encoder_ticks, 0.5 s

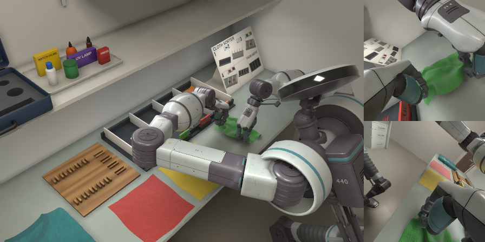R joints 96 69 -67 137 99 -62 -30, 464 -143 42, 0 1 -100, -4 100 1, 0, tips 21 40 152, 30 57 153, 6 55 152. L joints 123 28 -95 108 93 -47 -10, 621 -146 43, 0 -2 -100, -3 100 -2, 0, tips 23 -59 151, 30 -73 153, 6 -59 153. Torso joints 310. Base. Camera -143 965 1131, 53 -57 -63, -72 -69 2
3142,2834,1290,3611,3169,1348,1706,0,21,40,152,30,57,153,6,55,152,3452,2365,967,3282,3110,1509,1933,0,23,-59,151,30,-73,153,6,-59,153,310,0,0,2048

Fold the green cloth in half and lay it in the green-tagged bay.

3154,2838,1305,3616,3190,1335,1713,0,24,60,145,29,44,147,7,52,150,3461,2364,980,3283,3122,1496,1936,0,21,-53,152,30,-75,154,5,-64,155,310,0,0,2048
